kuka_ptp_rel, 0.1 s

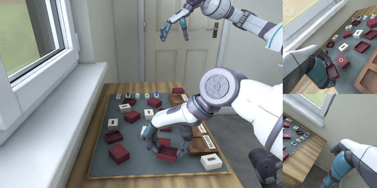R joints 81 99 -22 118 -89 74 -154, 589 -512 265, 0 0 -100, 100 0 0, 119, tips 21 -14 152, 30 130 154, 6 130 155. L joints 117 60 -77 115 68 -65 34, 751 211 69, 0 1 -100, -92 40 0, 51, tips 22 -22 153, 34 -93 154, 9 -93 154. Torso joints 273. Base. Camera 843 619 452, -4 -90 -44, -100 5 -1

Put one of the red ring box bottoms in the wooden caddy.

L: PTP_REL {A1 0.50, A2 0.12, A3 0.11, A4 0.26, A5 4.11, A6 0.56, A7 -7.00}
L: GRIP(36.1)
